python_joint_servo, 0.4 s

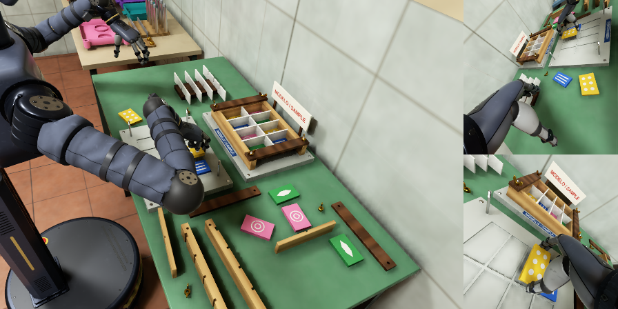R joints 66 55 -82 133 35 -89 88, 452 -191 57, -1 0 -100, 98 -19 -1, 82, tips 15 -1 125, 24 96 126, 6 96 125, -10 43 56, -22 42 51. L joints 35 58 -14 117 87 -87 -16, 460 270 173, 0 0 -100, -58 82 0, 96, tips 15 12 123, 21 -106 124, 4 -106 125, -13 -107 122, -28 -104 102. Torso joints 658. Base. Camera 37 -884 801, 48 55 -68, 80 -59 9
right.servo_j([1.148, 0.961, -1.431, 2.319, 0.615, -1.553, 1.529])
right.gripper.move(0.082)
right.move_thumb(0.015, -0.001, 0.125)
right.move_index(0.024, 0.096, 0.126)
right.move_middle(0.006, 0.096, 0.125)
right.move_ring(-0.010, 0.043, 0.056)
right.move_little(-0.022, 0.042, 0.051)
left.servo_j([0.608, 1.017, -0.236, 2.040, 1.513, -1.523, -0.274])
left.gripper.move(0.096)
left.move_thumb(0.015, 0.012, 0.123)
left.move_index(0.021, -0.106, 0.124)
left.move_middle(0.004, -0.106, 0.125)
left.move_ring(-0.013, -0.107, 0.122)
left.move_little(-0.028, -0.104, 0.102)
torso.move(0.658)
base.move(0.000, 0.000, 0.000)

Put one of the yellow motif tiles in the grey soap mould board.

right.servo_j([1.141, 0.959, -1.435, 2.314, 0.604, -1.547, 1.533])
right.gripper.move(0.067)
right.move_thumb(0.017, 0.041, 0.120)
right.move_index(0.022, 0.075, 0.127)
right.move_middle(0.006, 0.073, 0.122)
right.move_ring(-0.010, 0.044, 0.055)
right.move_little(-0.021, 0.042, 0.051)
base.move(0.000, 0.000, 0.001)
